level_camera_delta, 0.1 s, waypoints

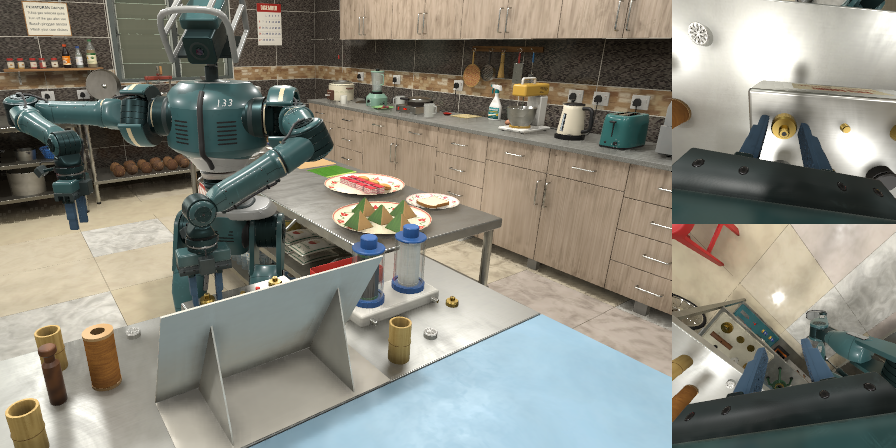R -680 448 1234, 0 100 0, -6 0 100, 47. L -287 540 988, 0 100 0, 91 0 42, 41. Base. Camera 648, 0 34 94, 100 0 0

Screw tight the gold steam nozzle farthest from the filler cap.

R500500500 L500500501500415500500 B500500500
